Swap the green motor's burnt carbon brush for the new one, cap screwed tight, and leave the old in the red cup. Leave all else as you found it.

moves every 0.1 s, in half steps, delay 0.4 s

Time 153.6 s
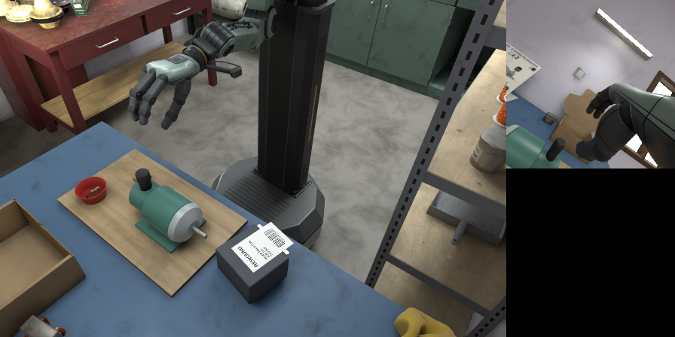C544 R444628427459574447455433441062t520516649i531597650m508597649r487549580e505627557

hold
hold
hold
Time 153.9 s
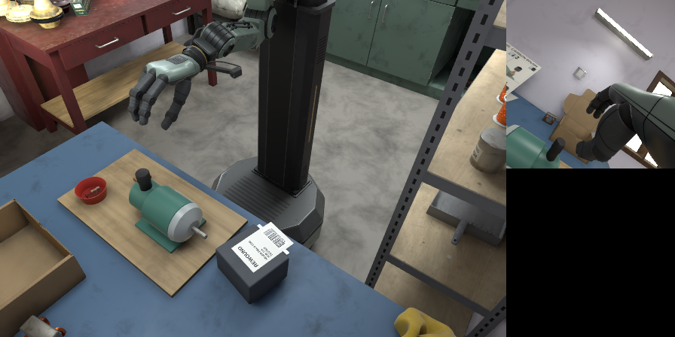C544 R444628427459574447455433441062t520516649i531597650m508597649r487549580e505627557

done
